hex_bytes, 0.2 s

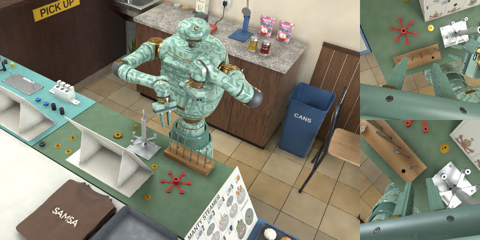R -1 1158 1376, 13 96 -26, -89 0 -45, 23. L 93 973 1273, -22 97 -11, -46 0 89, 42. Base. Camera 1356, 4 63 77, 100 -6 0

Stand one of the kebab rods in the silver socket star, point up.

9AD7D584B7FB6A6805CA57FE7FC8018008008009EC800800800
